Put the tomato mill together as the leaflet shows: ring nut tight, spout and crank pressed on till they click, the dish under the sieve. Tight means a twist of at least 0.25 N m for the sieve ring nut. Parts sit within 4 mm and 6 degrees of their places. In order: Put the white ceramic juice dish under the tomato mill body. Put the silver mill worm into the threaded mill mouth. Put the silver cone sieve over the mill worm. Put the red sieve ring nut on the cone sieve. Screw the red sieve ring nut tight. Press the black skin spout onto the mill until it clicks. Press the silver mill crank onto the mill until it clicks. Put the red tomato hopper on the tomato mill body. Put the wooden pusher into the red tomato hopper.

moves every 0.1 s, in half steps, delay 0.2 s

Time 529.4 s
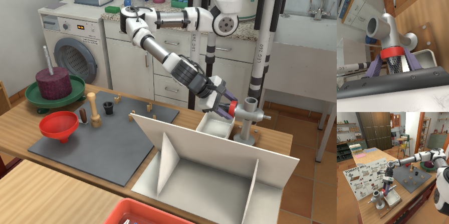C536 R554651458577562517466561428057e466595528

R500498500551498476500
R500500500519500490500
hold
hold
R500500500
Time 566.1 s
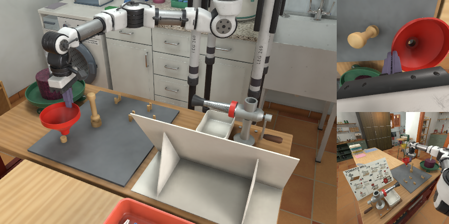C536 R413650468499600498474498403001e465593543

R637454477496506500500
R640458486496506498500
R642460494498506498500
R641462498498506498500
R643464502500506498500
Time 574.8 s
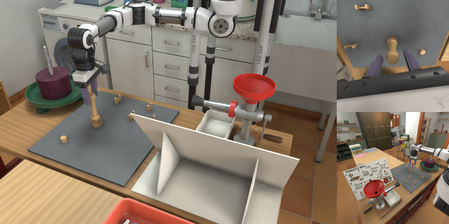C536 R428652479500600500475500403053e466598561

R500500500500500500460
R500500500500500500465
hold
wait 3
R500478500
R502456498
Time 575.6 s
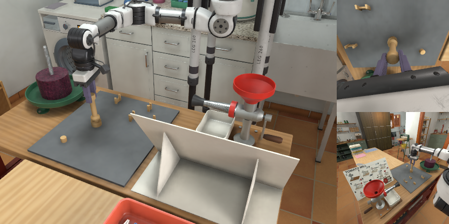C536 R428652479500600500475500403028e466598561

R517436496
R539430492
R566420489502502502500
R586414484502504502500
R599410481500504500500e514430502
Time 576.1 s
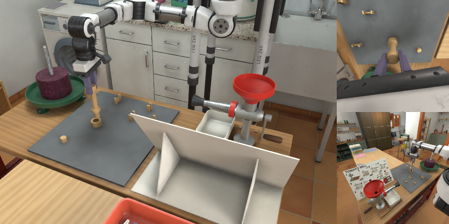C536 R431641479500600500475500403028e467592561

R605410480500504498500e518422500
R609414480500504498500e519430494
R613418479
R617426477498504496500
R622432475497504494500e509464477
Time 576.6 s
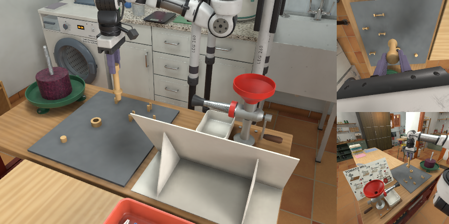C536 R456618474498600501472500404028e470575561

R625440476497504494500e503476470
R627444476497504492500e506472464
R630448474495504487500e510468465
R632450475494504483500e510468461
R634452475494504481500e505480452
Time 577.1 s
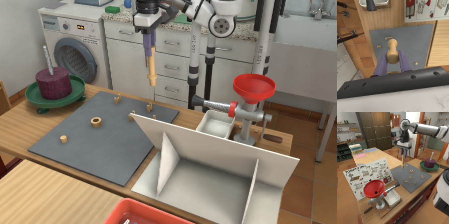C536 R487601468502600498469499405028e473565555

R632454473494502479500e501492442
R632456471496502481500e499502421
R632460471500504486500e503504404
R632470471505506494500e515498383
R630482468508506503500e531490369
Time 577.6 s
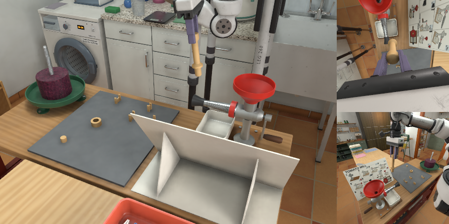C536 R521588461516599494466500406028e474560541

R624508468511506513500e544488364
R612536470510506519500e555492371
R593564476508506521500e548504393
R572580482502506518500e538518414
R548570489499504512500e519532438
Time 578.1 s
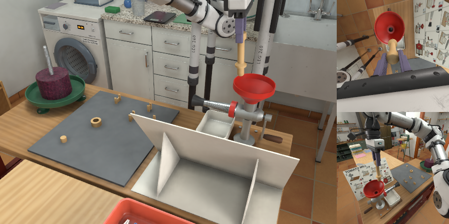C536 R554588453509600500460504408028e483558509

R527550495497502506500e508528463
R510526497
R504512500
hold
hold
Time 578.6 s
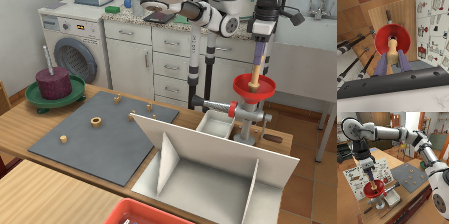C536 R565603451499600501457500410028e489563494

hold
R500510498
R500520498498502502500
R500522500
R498516502
R498516500
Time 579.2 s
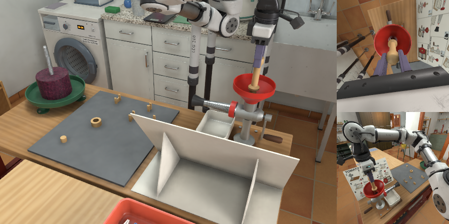C536 R565605450499600500457500410028e489564494

R500520500
R502524500
R500528500
R500528500
R500526500
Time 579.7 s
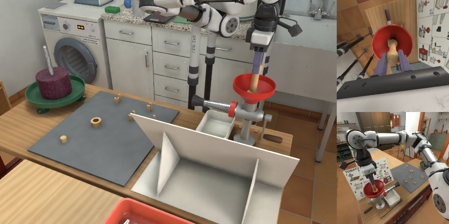C536 R565610451499600499457499410028e488566494

R500514500
hold
R500502500
hold
R500502500500500500526
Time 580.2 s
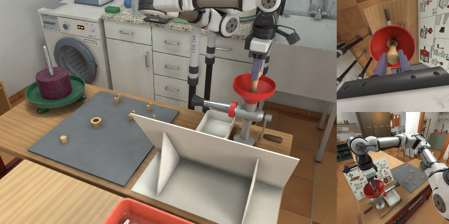C536 R565615451499600499457499410028e487568493

hold
hold
hold
hold
hold
hold
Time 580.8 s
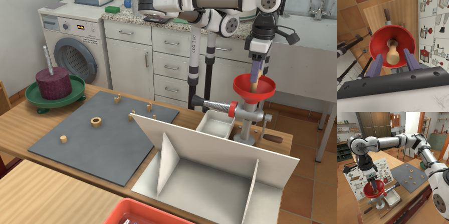C536 R565615451499600499457499410054e487568493

hold
R500480500
R500458502
R497442508
R492440519
R481448542
R475460562
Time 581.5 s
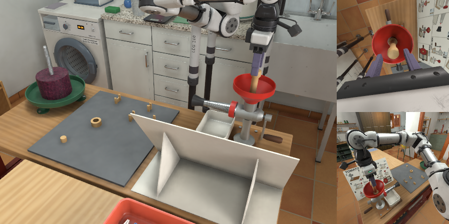C536 R565608451499600499457499410054e488565495

R475472560
R483480544
R492490521
R497498506
hold
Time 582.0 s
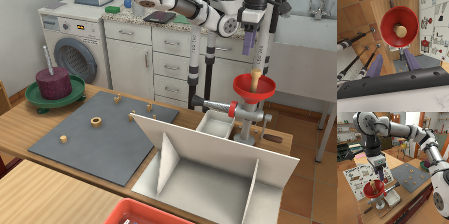C536 R560599463499600499457498410054e483562504

hold
hold
hold
hold
hold
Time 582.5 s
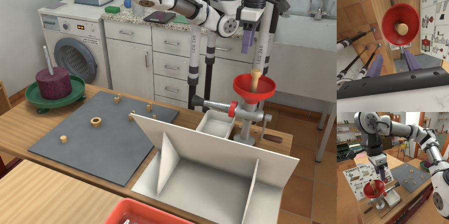C536 R560598464499600499457499410054e483562505

hold
hold
hold
hold
hold
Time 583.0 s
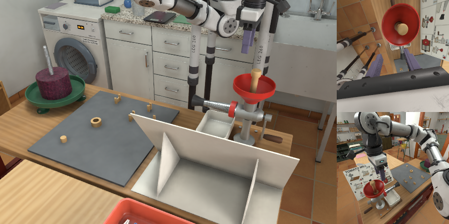C536 R560598464499600499457499410054e483562505

done
